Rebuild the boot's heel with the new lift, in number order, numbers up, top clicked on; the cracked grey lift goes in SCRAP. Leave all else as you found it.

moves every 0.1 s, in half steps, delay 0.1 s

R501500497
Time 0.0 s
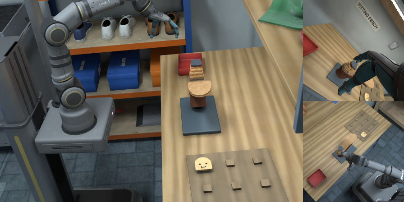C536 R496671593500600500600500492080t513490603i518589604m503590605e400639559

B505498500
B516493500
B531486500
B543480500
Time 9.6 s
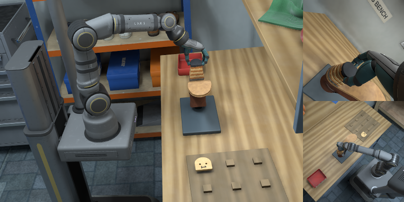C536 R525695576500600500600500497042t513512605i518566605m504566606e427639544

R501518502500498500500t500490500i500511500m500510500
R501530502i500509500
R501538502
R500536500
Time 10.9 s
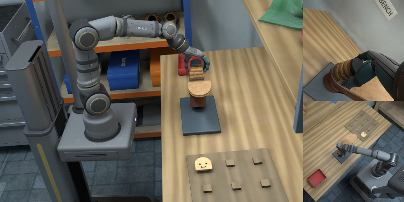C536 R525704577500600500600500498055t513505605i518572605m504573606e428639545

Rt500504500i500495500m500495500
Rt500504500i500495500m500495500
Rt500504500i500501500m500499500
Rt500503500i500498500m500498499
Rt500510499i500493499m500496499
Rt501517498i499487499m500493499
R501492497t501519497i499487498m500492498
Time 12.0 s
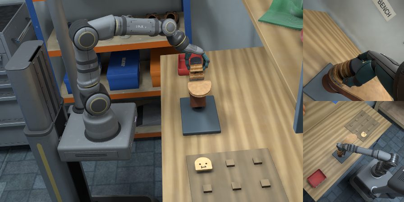C536 R525700577500600500600500498045t513510605i518568605m503568605e428639545

R500444500
R499464498
R502482499
hold
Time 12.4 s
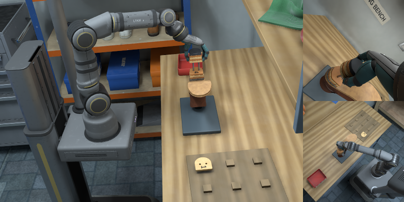C536 R525691577500600500600500498045t513510605i518567605m503568605e427639544

hold
hold
R504496482504500500500
R508494462
R513492437504500500500
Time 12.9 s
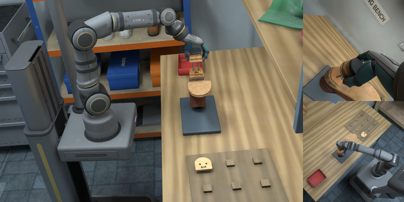C536 R525690577500600500600500498045t513510605i518567605m503568605e427639544

R516492425
R517492415
R519490414
R519490414
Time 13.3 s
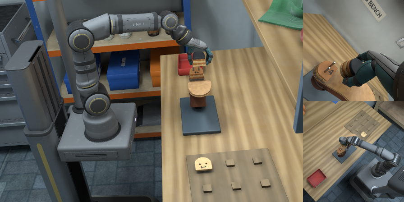C536 R528689565500600502600500498045t513510605i518567605m503568605e425639543

R519490414
R516490413
R516490413
R517490415
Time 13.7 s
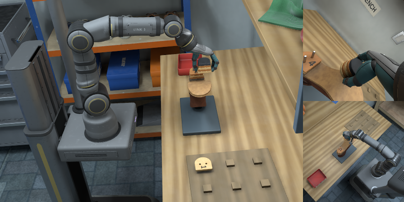C536 R531687549500600502600500498045t513510605i518567605m503568605e426639542

R519492414
R519492414
R519492414
R517494415
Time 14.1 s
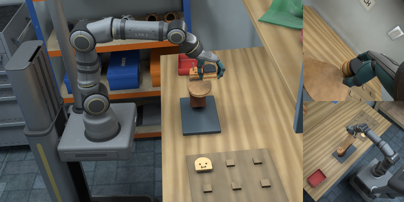C536 R534686534500600502600500498045t513510605i518567605m503568605e430639542

R517498415
R517508415
R516518418
R517534424
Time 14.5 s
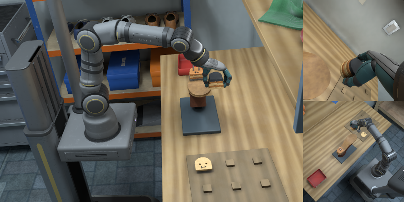C536 R537685519500600502600500498045t513510605i518567605m503568605e437640541

R515546432
R513560442
R510568450
R508576458
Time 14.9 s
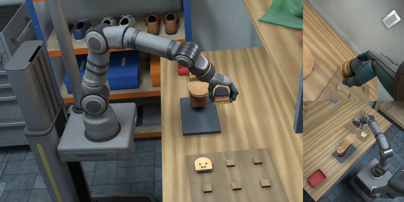C536 R540693506500600502600500498045t513510605i518567605m503568605e445642539

R508578462
R508578467
R508578467
R508578467
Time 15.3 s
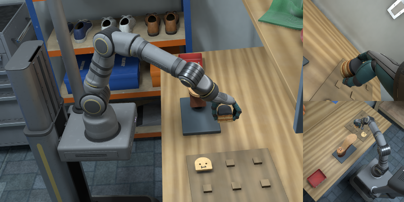C536 R541707499500600502600500498045t513510605i518567605m503568605e451644537

R507580465e539522485
R506580468
R506580468
R506578468
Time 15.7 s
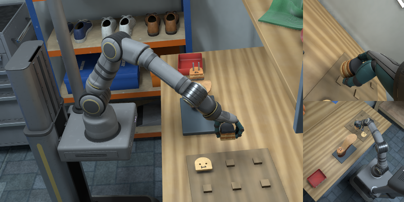C536 R542722493500600502600501498045t513510605i518567605m503568605e458648534

R506578468
R505576475
R504574482
R502558490
